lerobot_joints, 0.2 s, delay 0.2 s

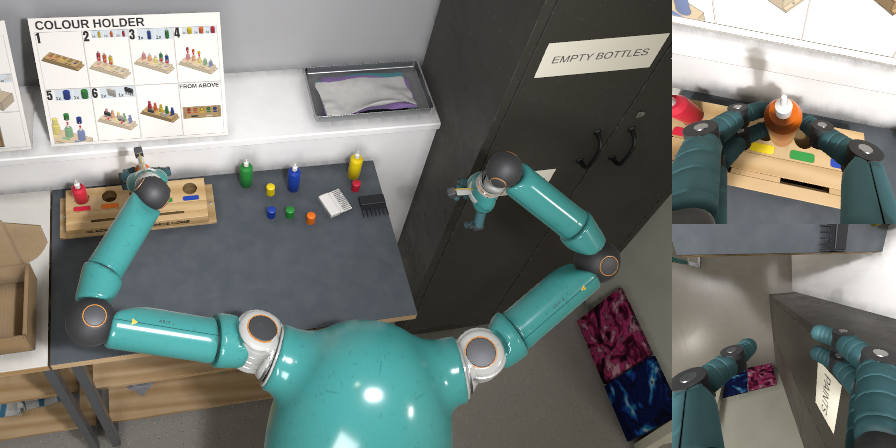R joints 139 85 -57 113 113 -108 54, 451 -220 222, 25 6 -97, 94 22 25, 53, tips 0 -36 145, 12 34 147, -12 34 147. L joints 114 127 -73 117 -105 56 -39, 536 539 140, 70 27 -66, 37 -93 1, 27, tips 0 22 145, 12 -22 146, -12 -22 146. Torso joints 271. Base. Camera -494 200 1526, 56 -8 -83, 3 -99 11
{"right_j1.pos": 139.4, "right_j2.pos": 84.8, "right_j3.pos": -56.5, "right_j4.pos": 113.1, "right_j5.pos": 113.4, "right_j6.pos": -108.0, "right_j7.pos": 53.6, "right_grip.pos": 42, "right_thumb_x.pos": 0.0, "right_thumb_y.pos": -35.6, "right_thumb_z.pos": 145.3, "right_index_x.pos": 11.5, "right_index_y.pos": 34.1, "right_index_z.pos": 146.6, "right_middle_x.pos": -11.5, "right_middle_y.pos": 34.1, "right_middle_z.pos": 146.6, "left_j1.pos": 114.1, "left_j2.pos": 127.2, "left_j3.pos": -72.5, "left_j4.pos": 116.6, "left_j5.pos": -104.7, "left_j6.pos": 56.1, "left_j7.pos": -39.4, "left_grip.pos": 21, "left_thumb_x.pos": 0.0, "left_thumb_y.pos": 21.8, "left_thumb_z.pos": 145.1, "left_index_x.pos": 11.5, "left_index_y.pos": -22.1, "left_index_z.pos": 146.1, "left_middle_x.pos": -11.5, "left_middle_y.pos": -22.3, "left_middle_z.pos": 146.4, "t1.pos": 271.4, "forward.pos": 0.0, "left.pos": 0.0, "turn_left.pos": 0.0}

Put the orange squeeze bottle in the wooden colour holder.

{"right_j1.pos": 139.4, "right_j2.pos": 84.8, "right_j3.pos": -56.5, "right_j4.pos": 113.1, "right_j5.pos": 113.4, "right_j6.pos": -108.0, "right_j7.pos": 53.6, "right_grip.pos": 42, "right_thumb_x.pos": 0.0, "right_thumb_y.pos": -35.1, "right_thumb_z.pos": 145.3, "right_index_x.pos": 11.5, "right_index_y.pos": 33.7, "right_index_z.pos": 146.7, "right_middle_x.pos": -11.5, "right_middle_y.pos": 33.6, "right_middle_z.pos": 146.7, "left_j1.pos": 112.8, "left_j2.pos": 125.8, "left_j3.pos": -75.8, "left_j4.pos": 108.2, "left_j5.pos": -109.2, "left_j6.pos": 57.6, "left_j7.pos": -35.3, "left_grip.pos": 10, "left_thumb_x.pos": 0.0, "left_thumb_y.pos": 11.6, "left_thumb_z.pos": 141.6, "left_index_x.pos": 11.5, "left_index_y.pos": -13.6, "left_index_z.pos": 143.5, "left_middle_x.pos": -11.5, "left_middle_y.pos": -13.7, "left_middle_z.pos": 143.7, "t1.pos": 271.5, "forward.pos": -0.1, "left.pos": 0.1, "turn_left.pos": 0.0}
